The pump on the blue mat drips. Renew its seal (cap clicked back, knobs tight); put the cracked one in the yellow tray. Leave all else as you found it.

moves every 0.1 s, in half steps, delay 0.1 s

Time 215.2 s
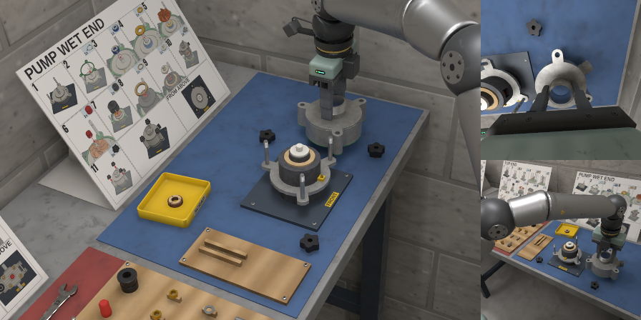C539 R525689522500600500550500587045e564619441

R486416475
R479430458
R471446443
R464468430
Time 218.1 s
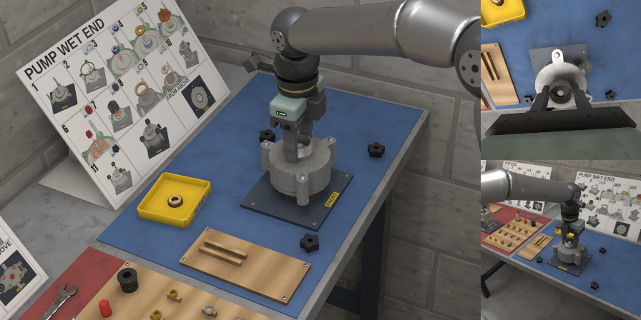C539 R507688487500600500550500587045e562604419

R500498500
hold
hold
hold
R500500500500500500514
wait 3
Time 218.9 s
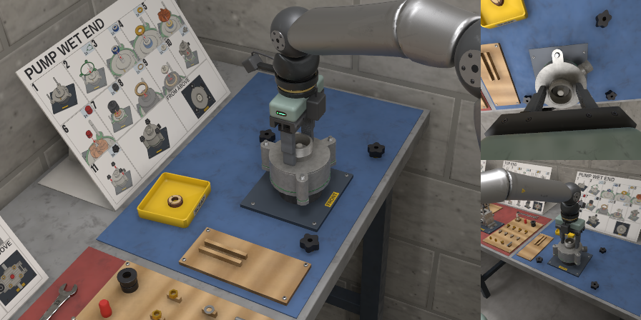C539 R507688487500600500550500587059e562604419

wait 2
R500488500
R500474500
R500466500
R499464502500496500485
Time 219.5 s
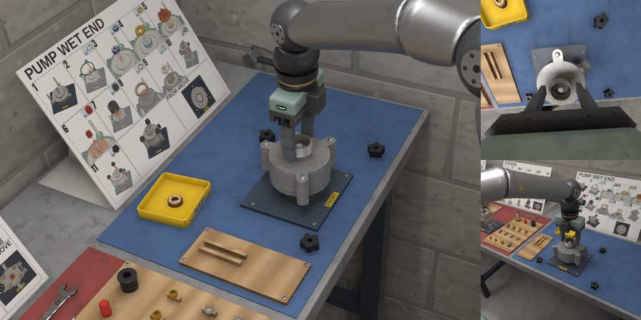C539 R507684487500600500550500587059e562604418

R492468521500480500500
R483476543500462500500
R474494570500448500500
R468506585500438500500
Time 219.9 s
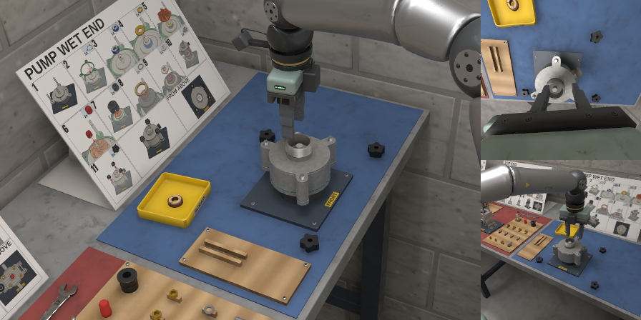C539 R504677494500600500531500595044e561606422

R465518592500434500500
R464528589500432500500
R467542584502432501500
R470556577502434501500
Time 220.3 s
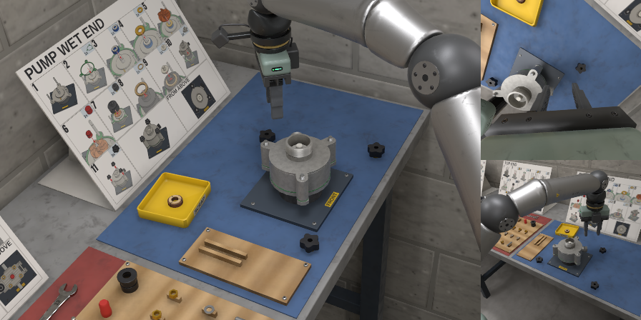C539 R497682513500600499480501598044e554622440

R476572562502434501500
R482584545502436501500
R492572525502448501500
R497552510503464499500
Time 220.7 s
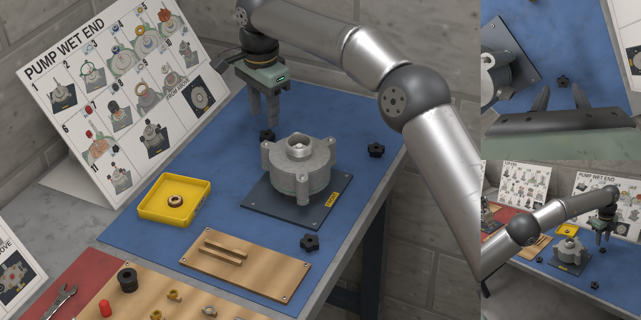C539 R492698525500600499436500577044e547640452

R499526502503482499500
hold
hold
R500500500
R500502500
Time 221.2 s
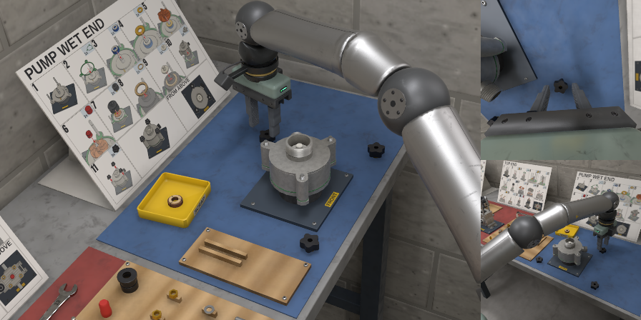C539 R492703526500600500428500569044e547642454

R504508502500498500500
R507516504
R505522503
R502526501
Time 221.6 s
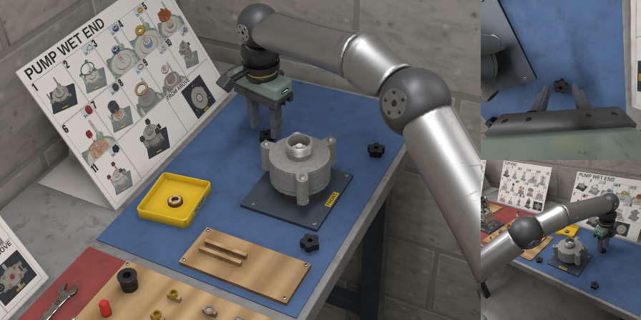C539 R493705526500600500427500568044e547642454

R500520500
R502510501
hold
hold
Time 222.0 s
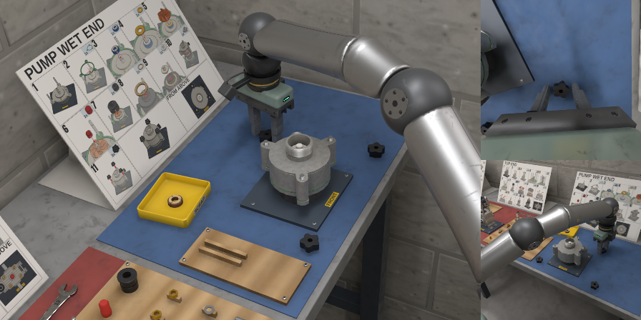C539 R493709526500600500427500568044e548643455

R500500500497500501460
R500500500497500501460
R500500500500500500461
hold
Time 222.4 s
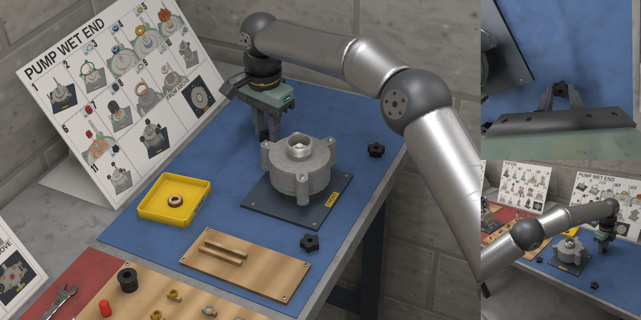C539 R493709527500600499427500568028e548643455

hold
hold
R500488500
R500472500500494500500
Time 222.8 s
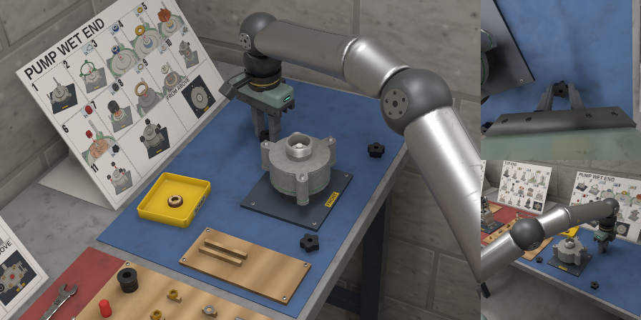C539 R493709526500600500427500568029e548643455

R499448497500474500500
R498428490500452500500
R500418478500440500500
R501420462500436500500
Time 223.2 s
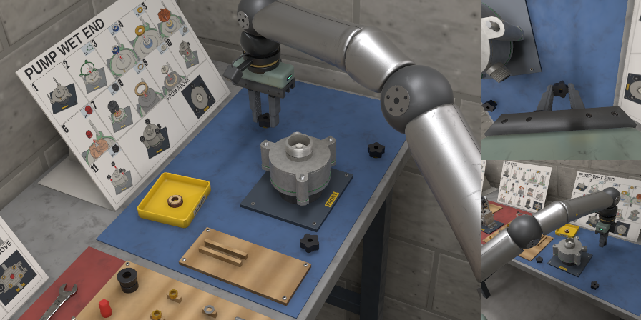C539 R493696525500600500412500547029e548641453

R501434445500436500500e534442472
R500448428500436500500e544436466
R501468418500434500500
R499486412500436500500
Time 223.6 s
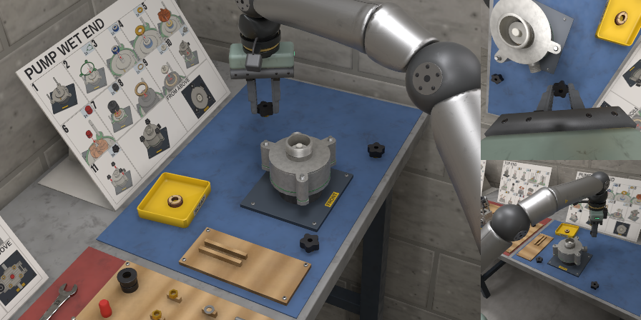C539 R493682511500600501400500499029e554628447

R500498420498444499500
R501504436498454499500
R500504464497474501500
hold
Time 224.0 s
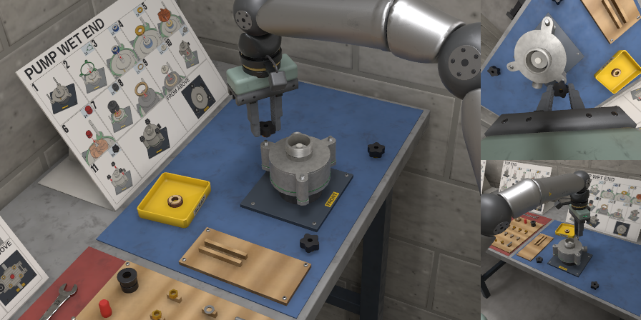C539 R493682496500600500408500460029e562617438

R498500499500500500500
hold
hold
R499506502500472500500
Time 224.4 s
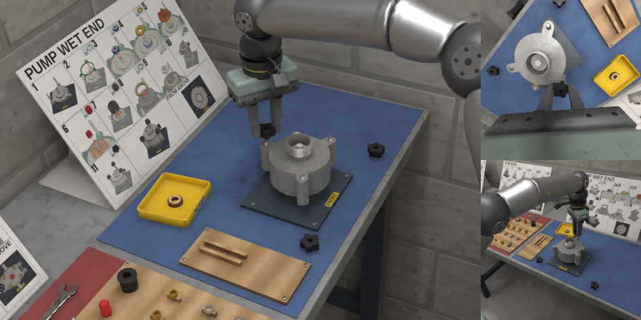C539 R493682495500600500409500459029e563617438

R497512501500448500500
R499514502500464500500
R500514500500488500500
R500510500
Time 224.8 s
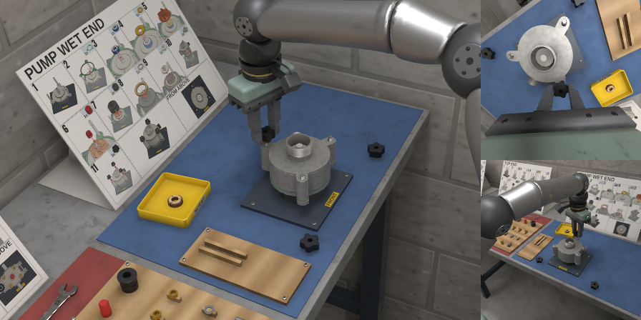C539 R493684495500600500422500438029e564618440

hold
hold
R501504503500546500500
R501504503500592500500
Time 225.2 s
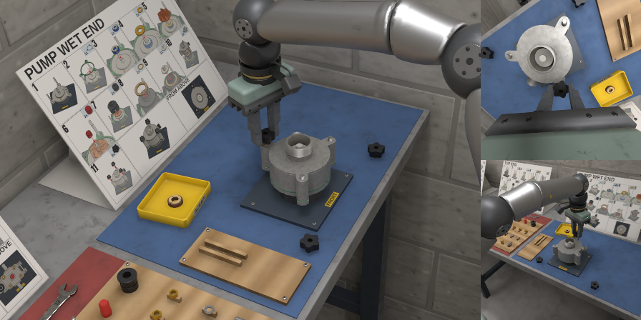C539 R493685495500600500419500441029e564618440

R501504503500606500500
R501504503500608500500
R501504503500608500500
R501504503500608500500
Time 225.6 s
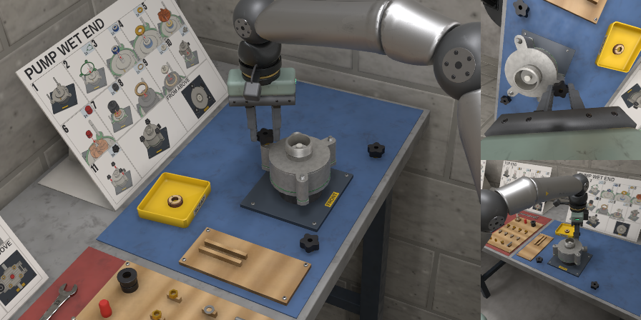C539 R493685495500600500401500517029e560616436

R501504503500610500500
R501504503500610500500e488496489
R501504503500608500500
R501504503500608500500
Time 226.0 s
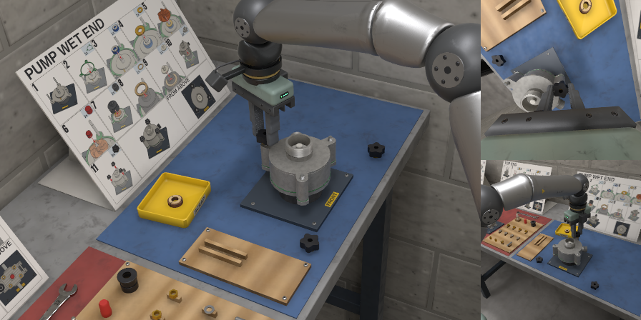C539 R493685495500600500445500584029e557614432

R501504503500608500500
R501504503500608500500
R500504504500608500500
R500504504500610500500
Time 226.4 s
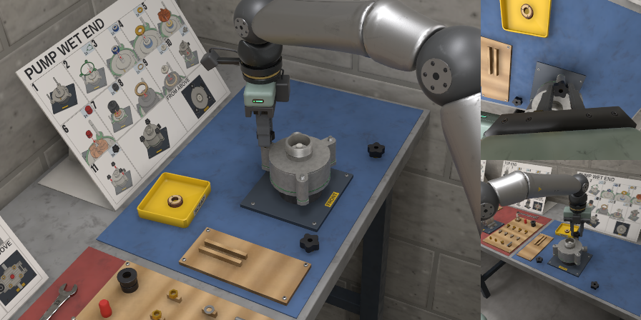C539 R493685495500600500523500597029e553613429

R500504504500610500500
R501504503500608500500
R501504503500608500500
R501504503500608500500
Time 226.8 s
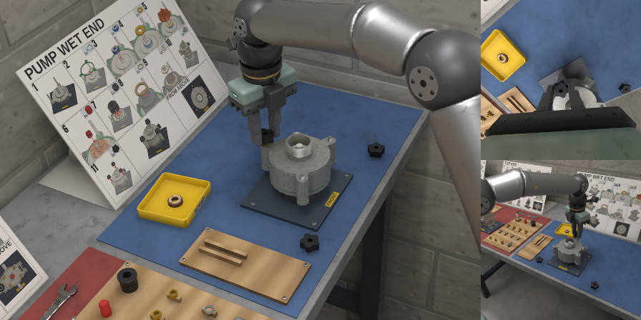C539 R493685495500600500587500549029e550612426

R501504503500608500500e488500494
R501504503500610500500
R501504503500610500500
R501504503500608500500
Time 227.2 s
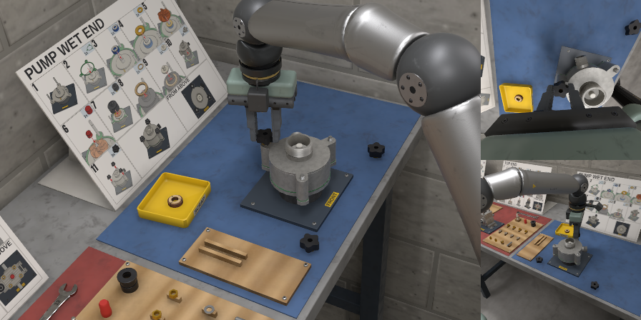C539 R493685495500600500595500470029e546611423

R501504503500608500500
R501504503500608500500
R501504503500608500500
R501504503500608500500
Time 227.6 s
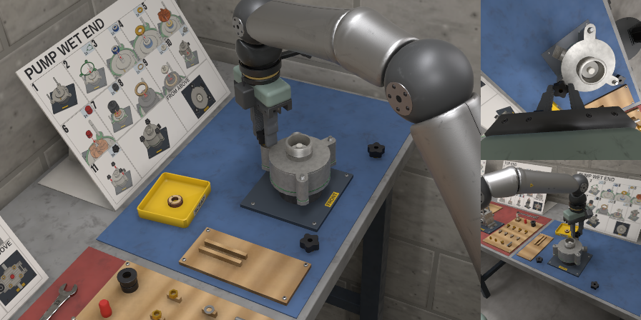C539 R493685495500600500543500410029e543612421

R501502503500608500500
R501502503500602500500
R501502503500564500500
hold
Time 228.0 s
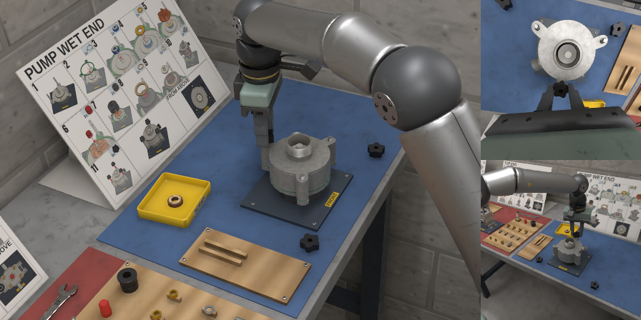C539 R493685495500600500470500404029e539612418

hold
R501502503500502500500
hold
R501502503500502500510
R501500503500502500509
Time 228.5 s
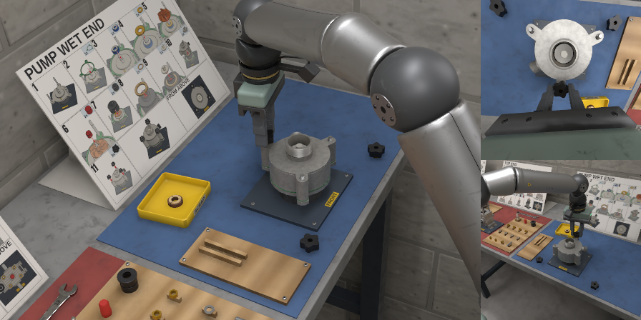C539 R493685495500600500467500406031e538612418

R502498501500492500500
R500498500500454500500
R500500500500414500500e521496513
R500500500500396500500
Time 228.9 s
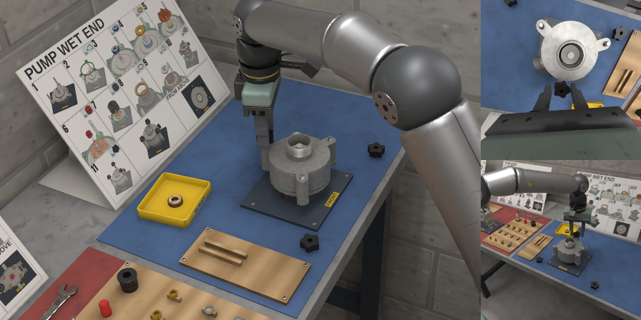C539 R493685495500600500490500400038e539612419

R502498501499392502500
R498500499500390500500
R500500500500390500500
R500500500500392500500
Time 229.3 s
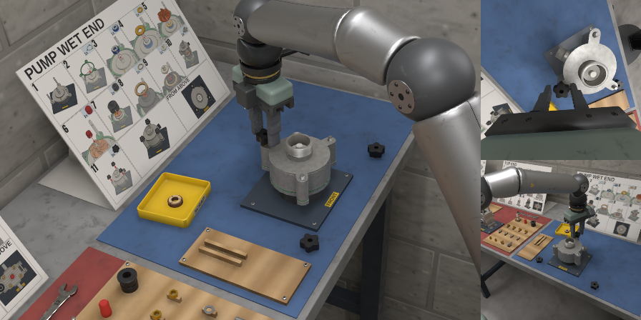C539 R493685495500600500568500426038e543612421

R502500501500392500500
R500500500500392500500
R500500500500392500500
R500500500500392500500
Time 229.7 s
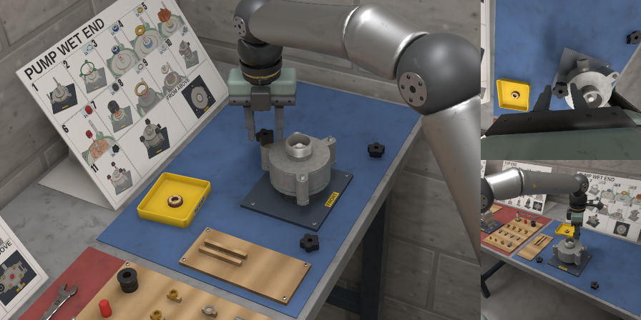C539 R493685495500600500600500500038e547612424

R500500500500392500500
R500500500500392500500
R500500500500392500500e520504519
R500502500500392500500
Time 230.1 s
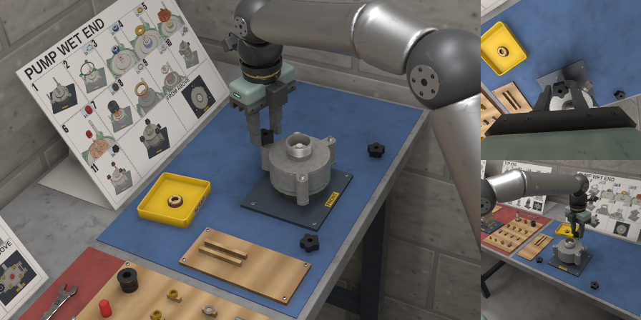C539 R493685495500600500567500575038e550612426

R500502500500392500500
R498500499500392500500
R500500500500392500500
R502500501500392500500
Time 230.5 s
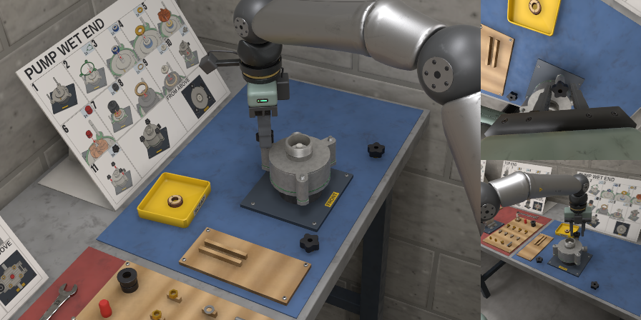C539 R493685495500600500489500599038e554613430

R500500500500390500500
R500500500500392500500
R500500500500392500500
R500500500500392500500e521510520
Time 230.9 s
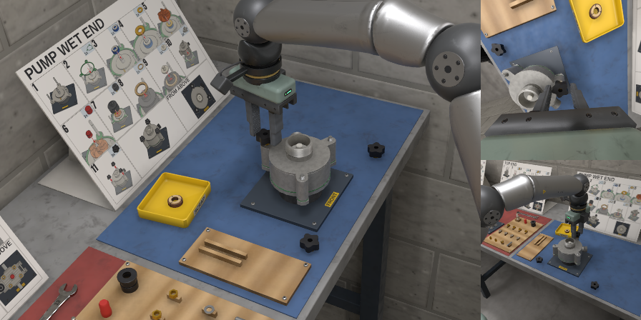C539 R493685495500600500419500559038e557614433

R500500500500400500500
R500500500500438500500
R498500499502478501500
hold
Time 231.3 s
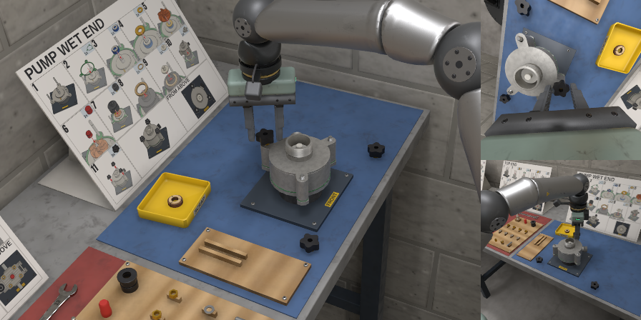C539 R493685495500600500400500503038e561616436

R502500501500502500463
hold
hold
hold
R500500500500506500500
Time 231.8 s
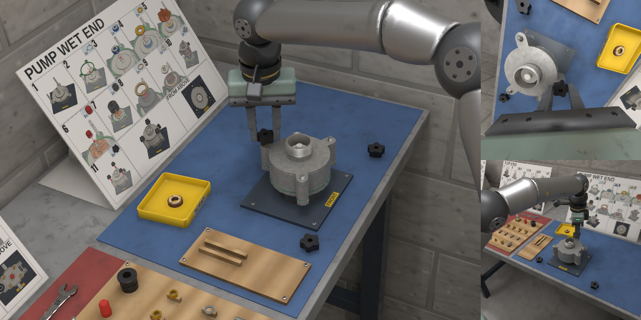C539 R493685495500600500400500503029e561616436

R500500500500544500500
R500500500500584500500
R500500500500598500500
R500500500500600500500
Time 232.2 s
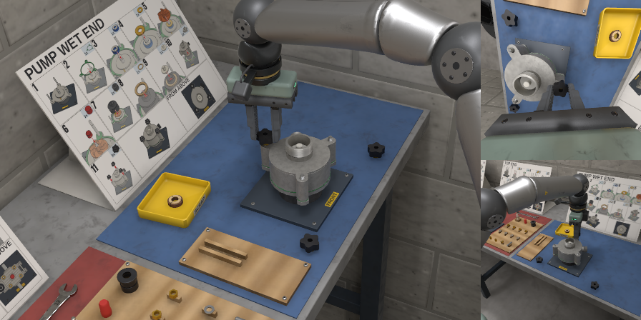C539 R493685495500600500407500536029e559615435

R500500500500602500500
R499500502500602500500
R499500502500602500500
R499500502500602500500
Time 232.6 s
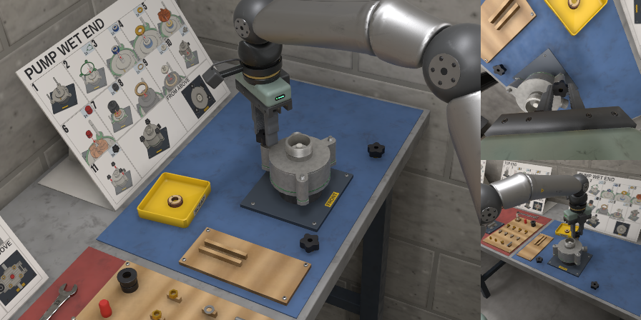C539 R493685495500600500459500591029e555613431

R498500504500602500500
R498500504500602500500e488498492
R498500504500604500500
R498500504500604500500
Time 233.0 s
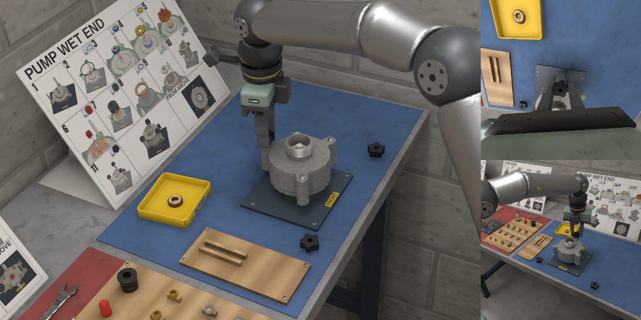C539 R493685495500600500536500593029e552612428

R497500505500602500500
R499500506502602501500
R499500506502602501500
R499500506500602500500
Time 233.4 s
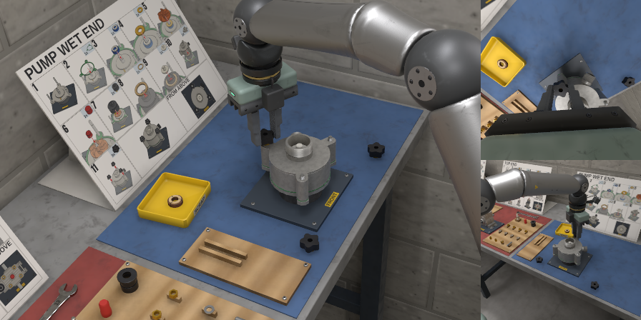C539 R493685494500600499592500540029e549612425

R499500506501602498500
R501500507501602498500
R501500507503602499500
R502500505501602498500e490502493
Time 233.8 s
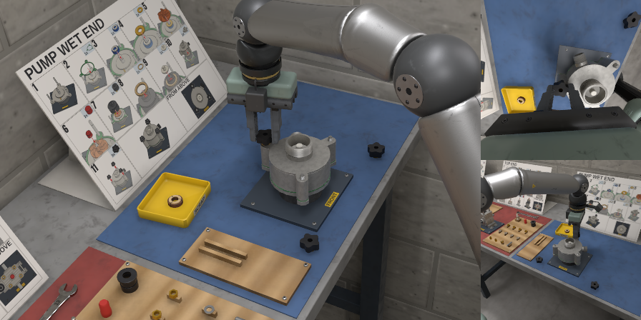C539 R493685494500600499593500463029e545611423

R502500505501602498500
R504500506501604498500
R504500504501604498500
R504500504501602498500
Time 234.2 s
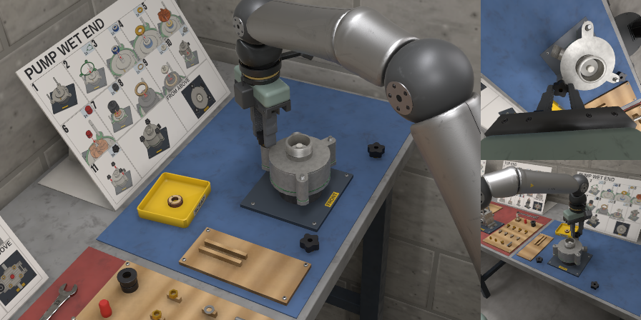C539 R492685495499600500539500408029e542612421

R504500504499602497500
R504500504499602497500
R504500502499602497500
R504500502498596499500
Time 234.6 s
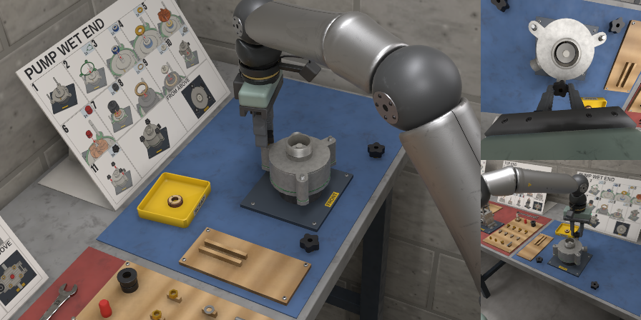C539 R492685495499600500463500407029e538612418

R504500502498560499500
hold
hold
hold
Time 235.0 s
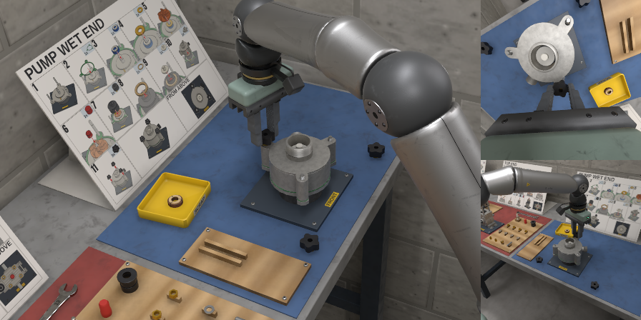C539 R493685495500600500425500434029e536613417

R504500502500500500510
R502500501500500500509
R500500500498498499500
hold
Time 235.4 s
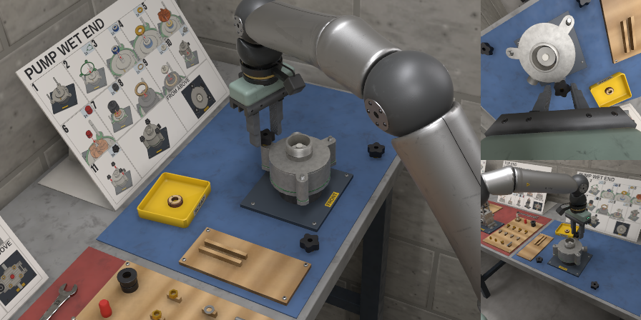C539 R493685495499600501425500434039e536613416

R501500498500474500500
R501500498500430500500
R500500500500402500500
R500500500500392500500
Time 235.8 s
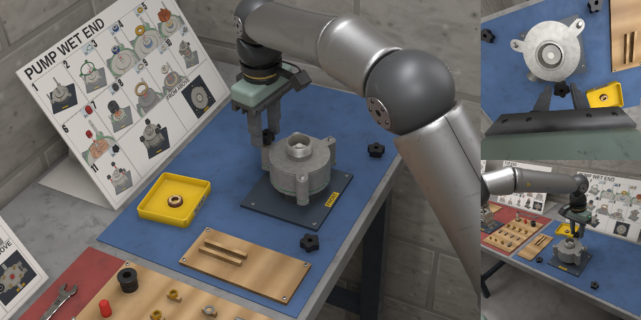C539 R493685495500600500444500417038e537613417

R500500500500392500500e523496516
R500500500500392500500
R500500500500392500500
R498500499500392500500
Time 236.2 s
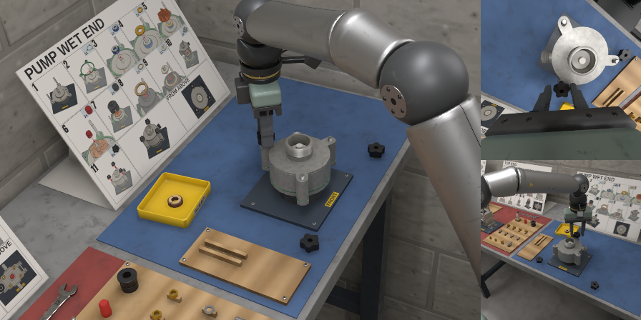C539 R493685495500600500524500403038e542612420

R500500500500392500500
R502500501500392500500
R500500500500392500500
R500500500500392500500
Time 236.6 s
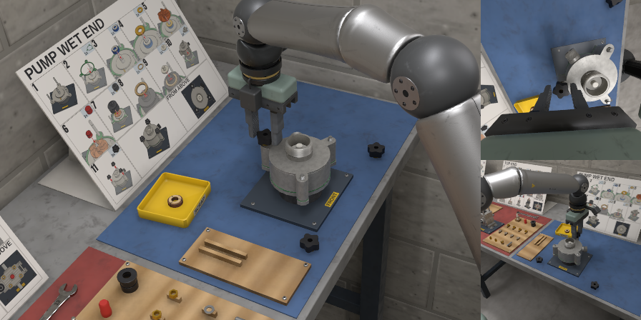C539 R493685495500600500588500452038e545611423

R500500500500390500500
R500500500500392500500
R500500500500392500500
R500500500500392500500
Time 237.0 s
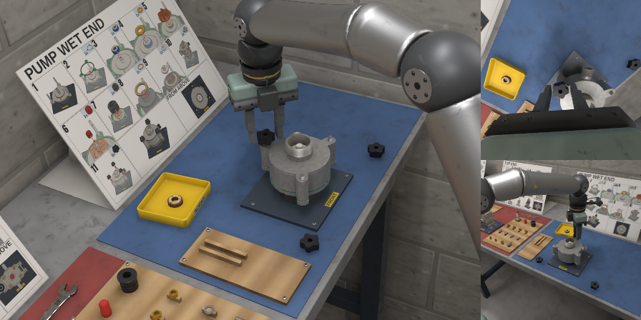C539 R493685495500600500594500533038e548612425

R500502500500392500500e520506519
R500502500500392500500
R502500501500392500500
R500498500500390500500
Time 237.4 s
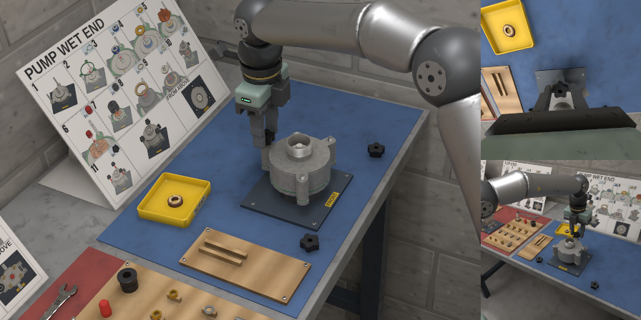C539 R493686495500600500538500592038e553612428

R500500500500390500500
R500500500500392500500
R500500500500392500500
R500502500500392500500
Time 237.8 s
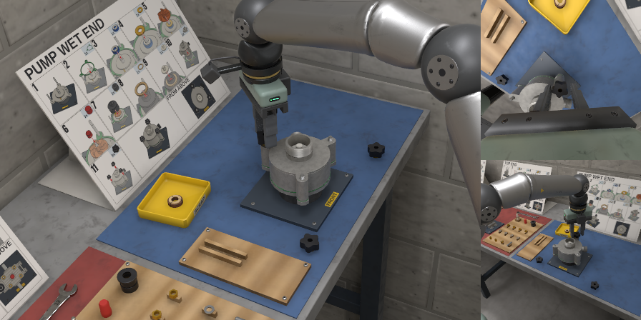C539 R493685495500600500457500590038e556614431

R500502500500416500500
R500500500500462500500
R498498499500492500500
R500500500
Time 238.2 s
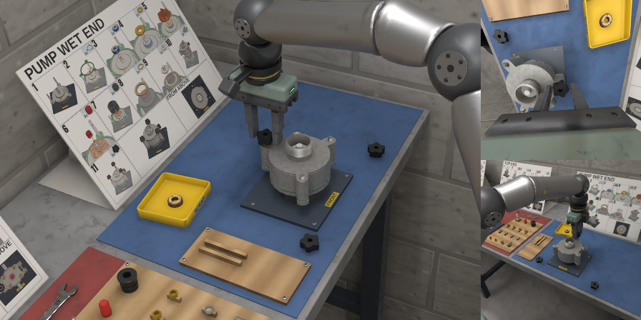C539 R493685495500600500414500551038e558615434

R500500500500500500463
hold
hold
hold
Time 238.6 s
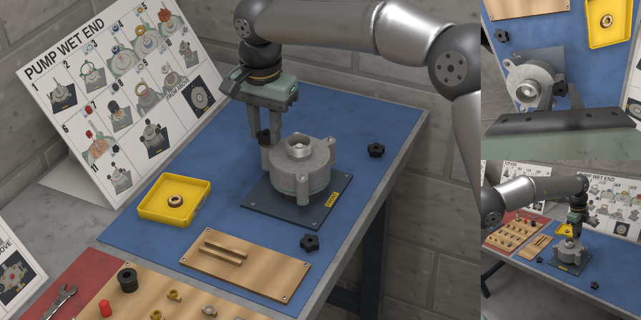C539 R493685495500600499414500550029e558615434

R500500500502524501500
R500500500500566500500
R499500502500592500500e490496493
R499500502500600500500
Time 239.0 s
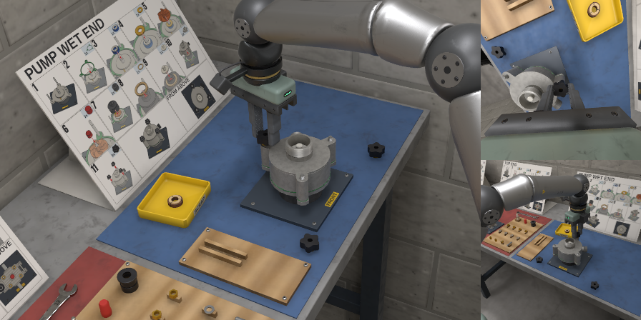C539 R493685495500600500435500576029e557614433

R499500502500602500500
R499500502500602500500
R498500504500602500500
R498500504501602498500
